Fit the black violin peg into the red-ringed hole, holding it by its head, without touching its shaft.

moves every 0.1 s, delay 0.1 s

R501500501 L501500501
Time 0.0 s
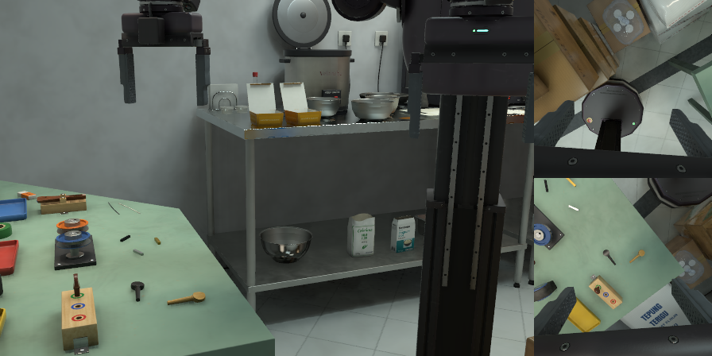C513 R464517461500600500596500471110e491422528 L559521405500600500404500529110e623419443

R500501501
R496503502498499500500
R489508504495497499500
R482514507493496499500e490517516 L501501501
R476522509491494499500e486525520
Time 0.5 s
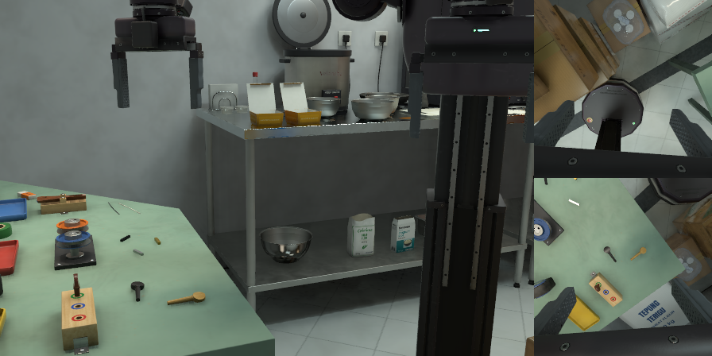C513 R459520463501600494597497475110e489426532 L559521404500600500404500529110e623419443

R475530509489492499500e484531521
R476537508489490500500e484536521 L501500501
R481544505489488501500e484540517
R488550501490487501500e485543513
R495552497492486502500e486544506
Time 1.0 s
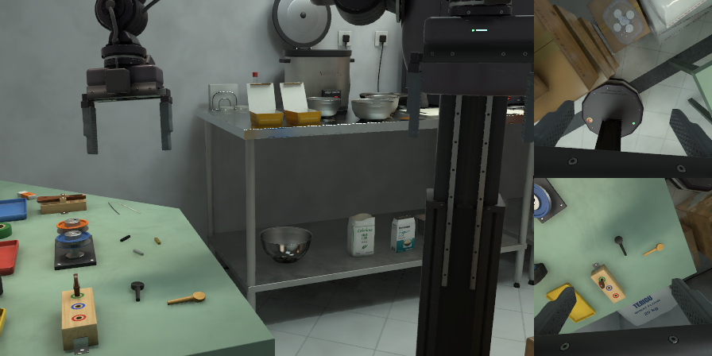C513 R446542466506597475600493496110e480446543 L559521405500600500404500529110e623419443

R501551493493486503500e489540502
R505545490494487504500e491536497
R507537490496488504500e493529495
R508527492497490503500e495520495
R506517495498494502500e498512498
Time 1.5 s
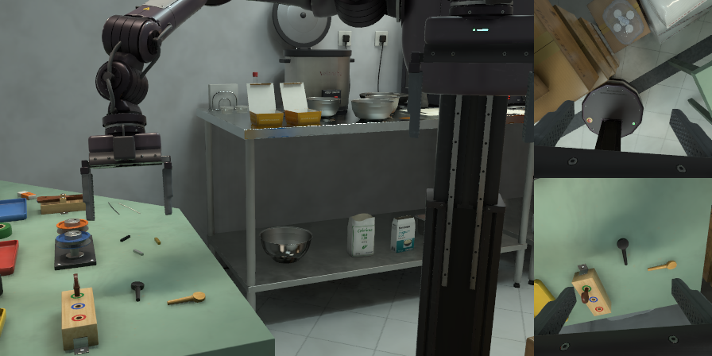C513 R448565460508594467598499521110e475464541 L559521404500600500404500529110e623418443

R503506498
hold
hold
hold
R501501500
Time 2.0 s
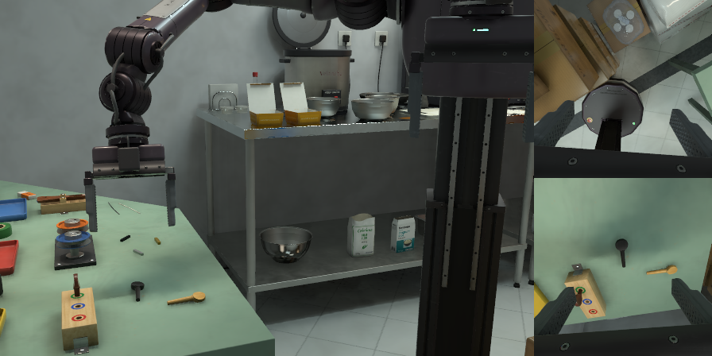C513 R449567460508594467597500523110e475465541 L559521405500600500404500529110e623419444

hold
R501503501500500500475
R501510501
R502520501500500500460
R502535501500500500460
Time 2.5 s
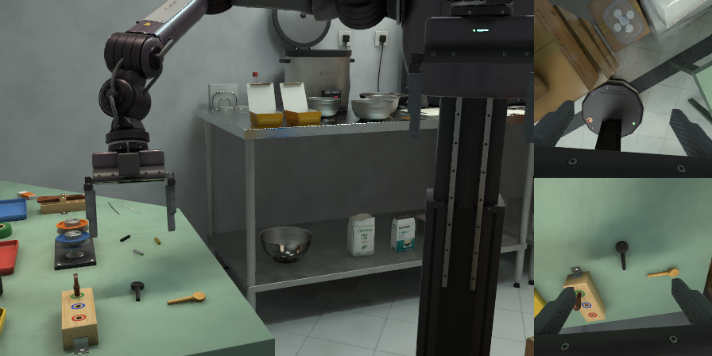C513 R449571460508594467597499523099e475468540 L559521405500600500404500529110e623419444

R501542501500500501460
R501534501500500501460
R501521501500500500473
R502509501
R502502501
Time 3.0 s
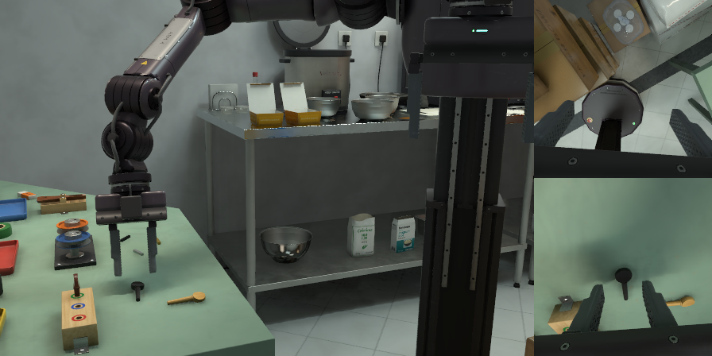C513 R449587460509594467597499523043e474477536 L559521405500600500404500529110e623419444

hold
hold
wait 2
R502499501
hold
hold
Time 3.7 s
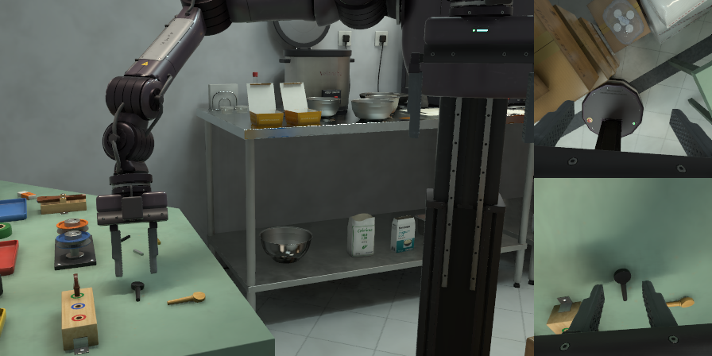C513 R449586460508594467597500523043e474476536 L559521405500600500404500529110e623419444

R501504501500500501497
R501507501500500501495
R502509501
R502510501
R502509501
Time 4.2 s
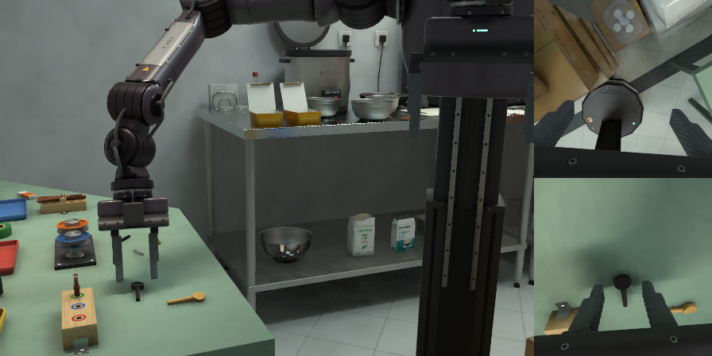C513 R449590460508594467597500523038e474478535 L559521405500600500404500529110e623419444

R501507501
hold
hold
R501500500500500500462
hold
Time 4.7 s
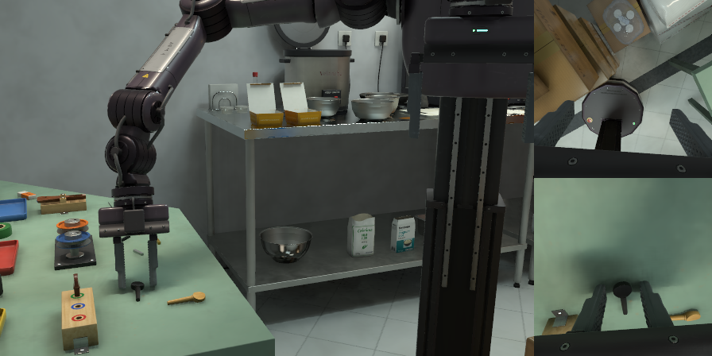C513 R449592460508594467597500523025e474480535 L559521405500600500404500529110e623419444

hold
hold
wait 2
R501496501
R501491501
R501483501
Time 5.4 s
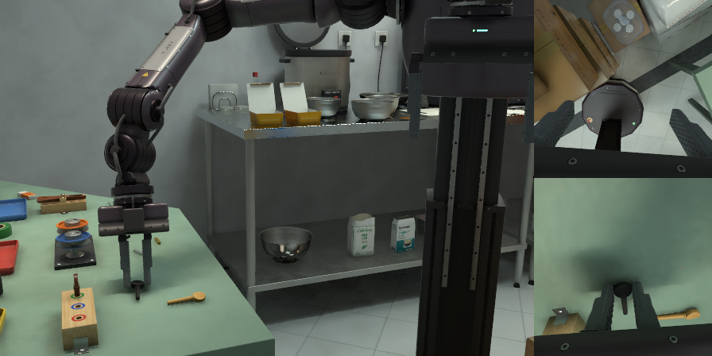C513 R449590460508594467597500523021e474478535 L559521404500600500404500529110e623419444

R501478501
R502481500
R502488500
R501495501
hold
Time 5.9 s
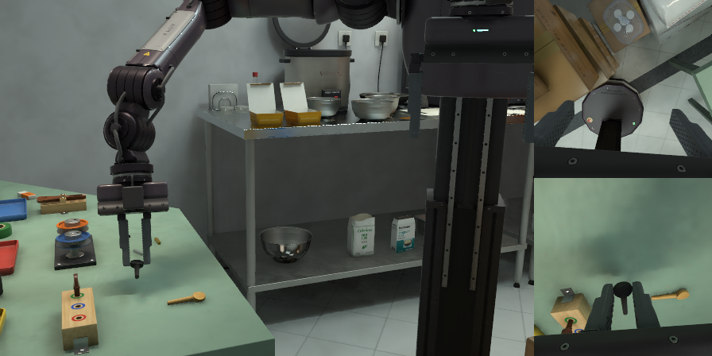C513 R449582460508594467597500523021e474473538 L559521404500600500404500529110e623419444

hold
hold
R501497500499498502500
R501493499498495505500
R501488499498491509500
R500483498497488513500
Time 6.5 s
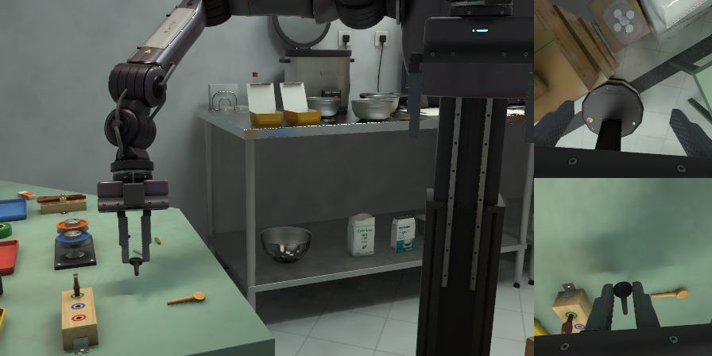C513 R449580460505594466596506528021e474470539 L559521405500600500404500529110e623419444

R499481493496485517500
R498481489497482519500
R497484485498481521500
R496487481499482522500
R496489480500482522500
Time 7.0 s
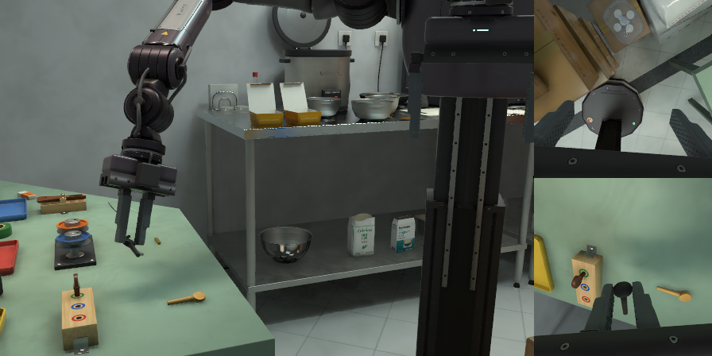C513 R448570454484590459574538555021e475464541 L559521405500600500404500529110e623419444

R496491480500482522500
R496494480501483522500
R495495479503484523500
R495497478504484523500
R495498479505484523500
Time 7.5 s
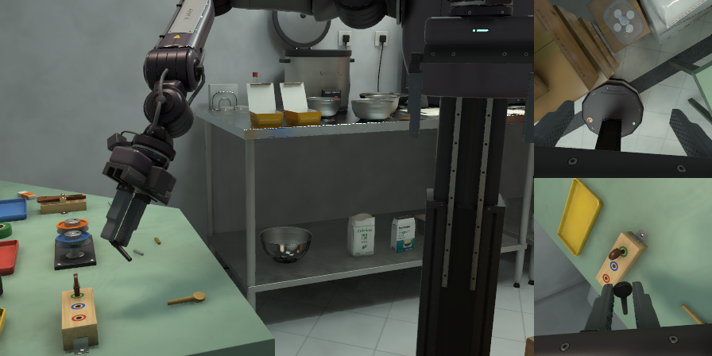C513 R444566442462580453531559575021e474471538 L559521405500600500404500529110e623419444

R495499480506485523500
R495500480507486524500
R495500480508487524500e499522488
R496500482509488524500
R497499482510488524500
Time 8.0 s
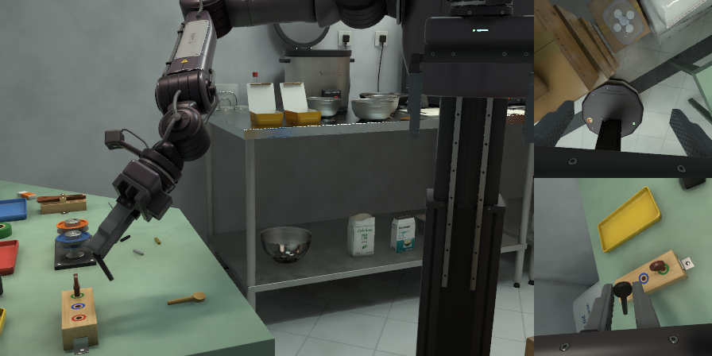C513 R441566430443565450483550585021e474482532 L559521404500600500404500529110e623419443

R497502485511489524500
R496501486511490525500
R498502488511490524500
R499505491511492521500
R499507495510494518500
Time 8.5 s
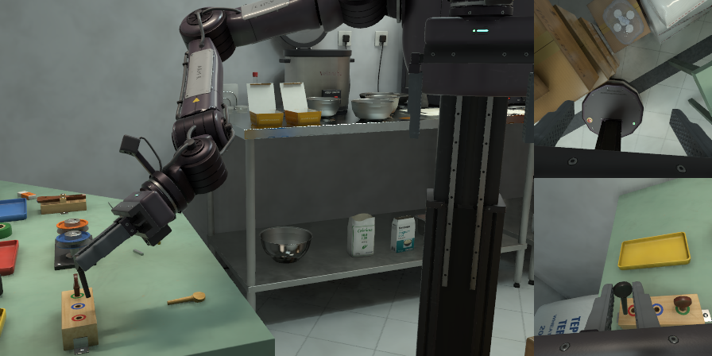C513 R439567422428547449451516585021e475494525 L559521404500600500404500529110e623419443

R500507498507496513500
R501504499504498508500
R501502500502499504500
hold
hold
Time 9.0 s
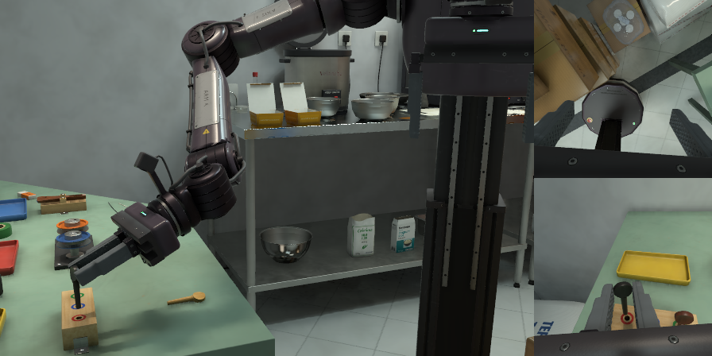C513 R438569420423539450445499583021e476498521 L559521404500600500404500529110e623419443

hold
R501503501
R501506501
R501507501
R501507501
R501507501
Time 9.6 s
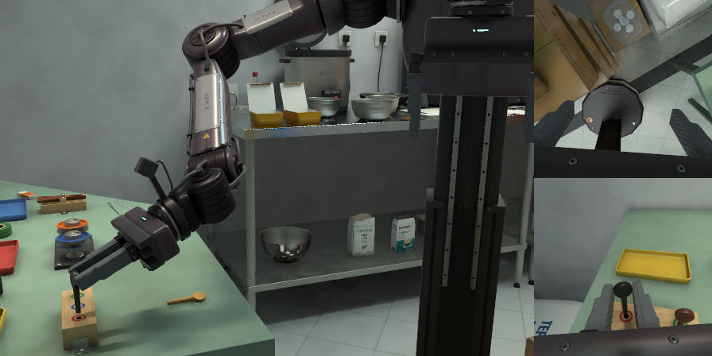C513 R438572420423539449445499583021e477499521 L559521404500600500404500529110e623419443

R501505501
R501504501
R502503500
R502502500
hold
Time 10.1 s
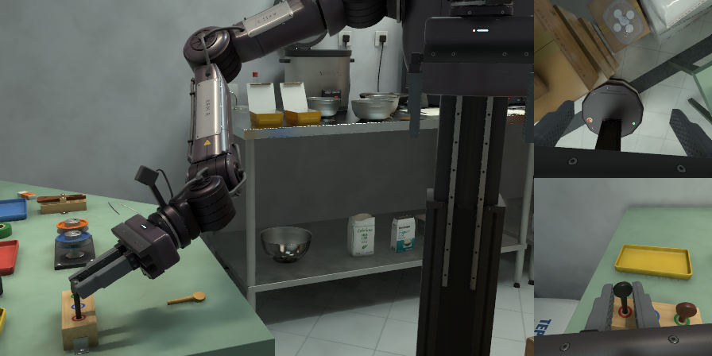C513 R438574420423539450445499583021e477501520 L559521405500600500404500529110e623419443

hold
R501502501
R501505501
R501508501
R501509501
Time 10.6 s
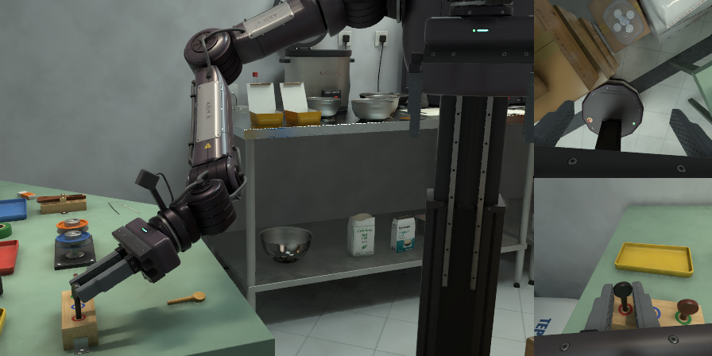C513 R438576420423539449445499583021e478502519 L559521405500600500404500529110e623419443

R501508500
R501506500
R501506501
R501507501500501500500
R501507501501505500500
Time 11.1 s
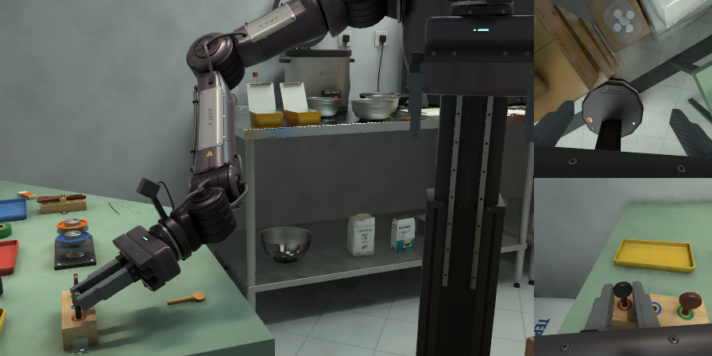C513 R438578420422537450446500584021e479504518 L559521405500600500404500529110e623419443

R501506501501510499500
R501506500501513499500
R501505500501515499500
R501505501501516499500
R501505501501516499500
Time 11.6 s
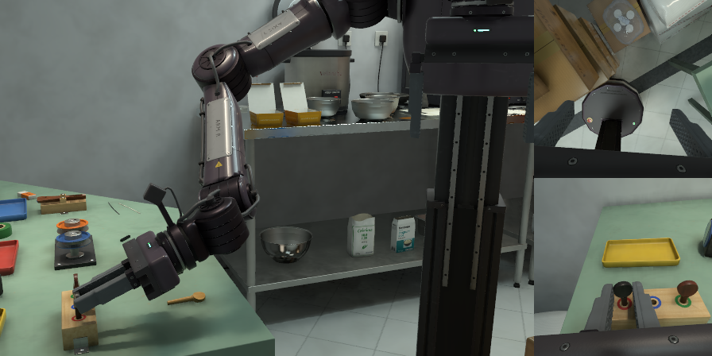C513 R438579421412537471469499595021e483510510 L559521405500600500404500529110e623419443

R501505501501516499500
R501504501500516499500
R501504501500516499500
R501504501500516499500
R502504501500515499500
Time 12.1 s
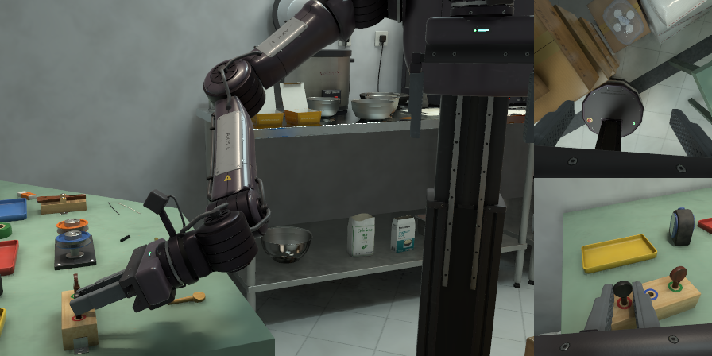C513 R438579421407537500500499600021e490516498 L559521405500600500404500529110e623419443

R502504501500511499500
R501504500500501499500
R501504500500492499500
R501504500500486499500
R501504500501483499500
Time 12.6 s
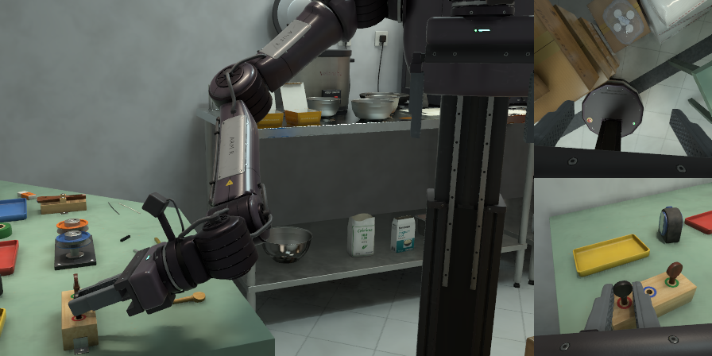C513 R438579421407537499498500600021e489516499 L559521405500600500404500529110e623419443

R501505500501483499500
R501505500501483499500
R501505500501483499500
R501505500501483499500
R501505500501483499500
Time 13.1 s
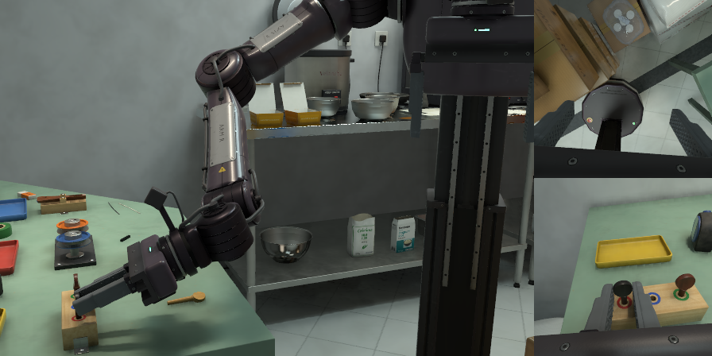C513 R438580421412538470467499595021e483510510 L559521405500600500404500529110e623419443

R502505500501483499500
R502505500501484500500
R502504501501488500500
R502504501501498499500
R502504501501508499500
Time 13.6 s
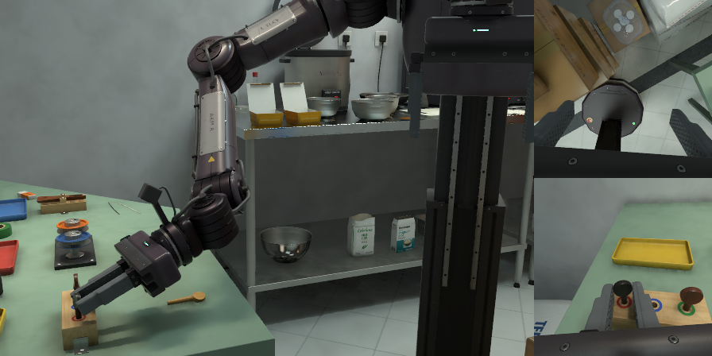C513 R438580421420537452448499586021e479505516 L559521405500600500404500529110e623419443

R502504500501513499500
R501504500500515499500
R501504500500516499500
R501504500500516499500
R501503501500516500500
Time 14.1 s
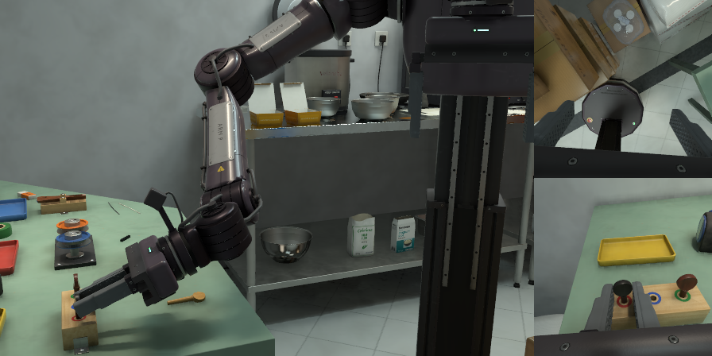C513 R438580421410538477475499597021e484512507 L559521405500600500404500529110e623419443

R501503501501516500500
R501503500501516499500
R502503501500516499500
R502503501499514499500
R502503501500512499500
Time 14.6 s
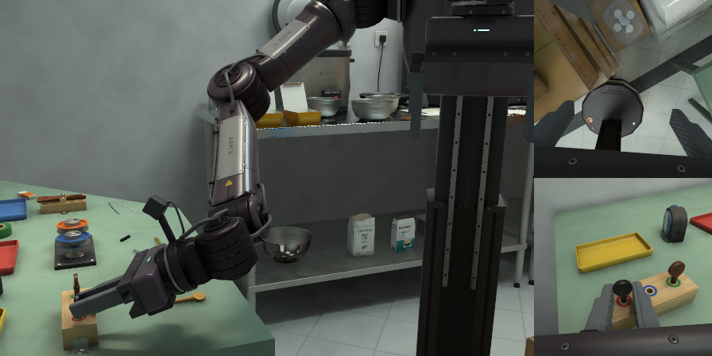C513 R438581421408538505505499600021e492517496 L559521404500600500404500529110e623419443

R502503501500507499500
hold
hold
R502502500
R502500500
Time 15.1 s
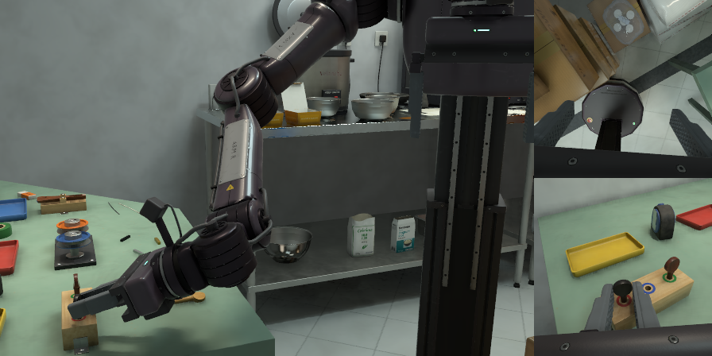C513 R438581421408538511512499599021e494518493 L559521405500600500404500529110e623419443

R502499500
R502498500500500500500
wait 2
R502499500
R502500500500500501510
R502500500500500501507
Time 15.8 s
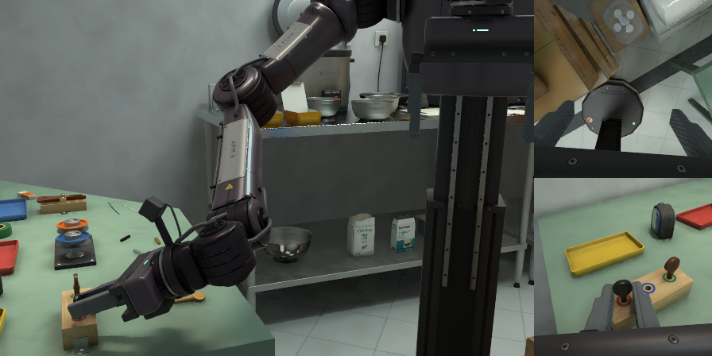C513 R438581421408538511512499599021e494518493 L559521405500600500404500529110e623419444

hold
hold
R501500501
R500500502500500500500
R500499502
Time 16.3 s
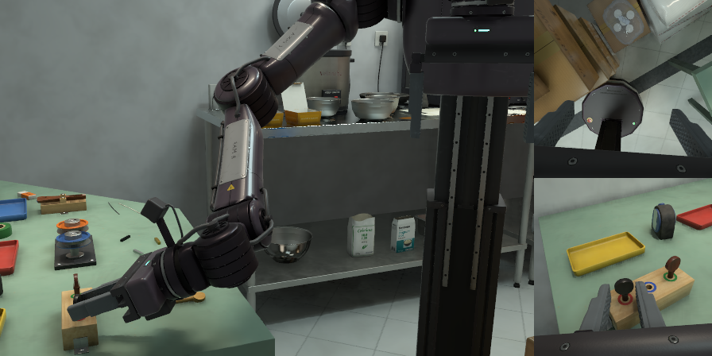C513 R438580420408538511512499599028e494518493 L559521404500600500404500529110e623419443

R502493501
R505485501500500500513
R512475500
R519466499500500500535
R526464497
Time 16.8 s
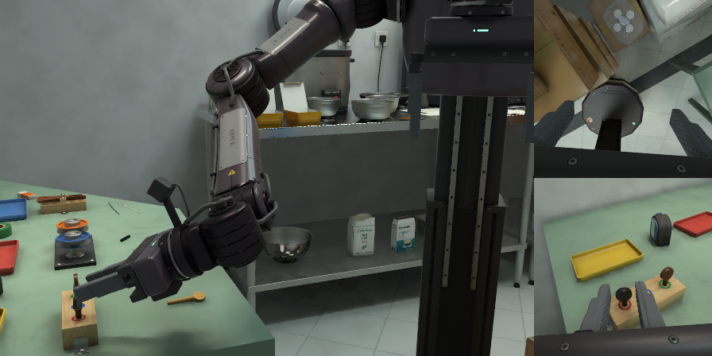C513 R443570420408538511511499599036e488513495 L559521404500600500404500529110e623419444

R528467497500500500534
R522476498
R514485499
R507493500
hold
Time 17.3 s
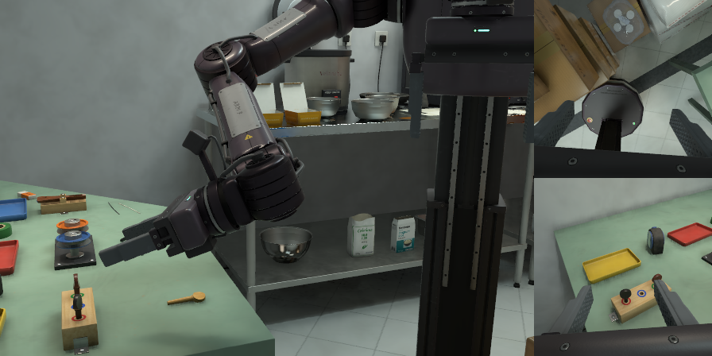C513 R453558419408539510511499599070e485507494 L559521404500600500404500529110e623419443

R501500502
hold
hold
hold
hold
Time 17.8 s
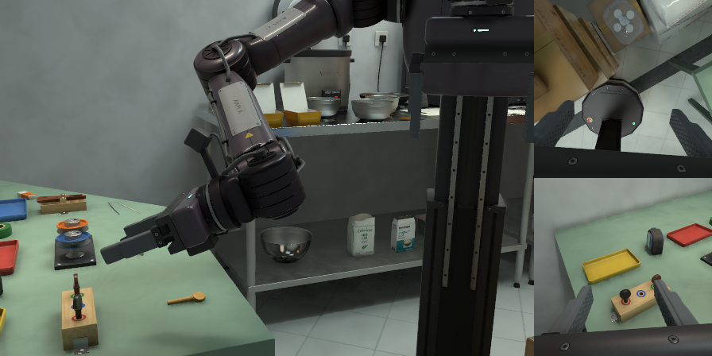C513 R453558419408538511511499599070e485507494 L559521404500600500404500529110e623419443

hold
hold
hold
hold
hold
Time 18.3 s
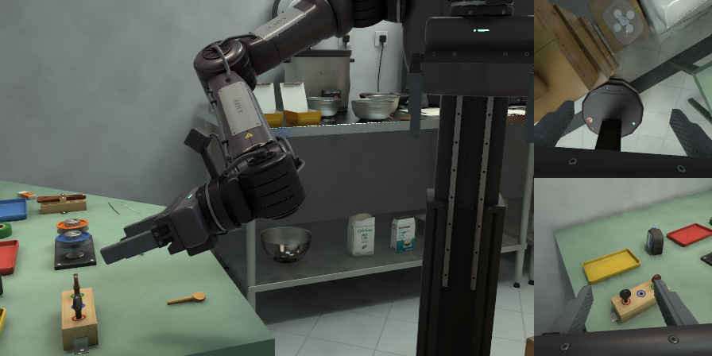C513 R453558419408538511511499599070e485507494 L559521404500600500404500529110e623419443

done
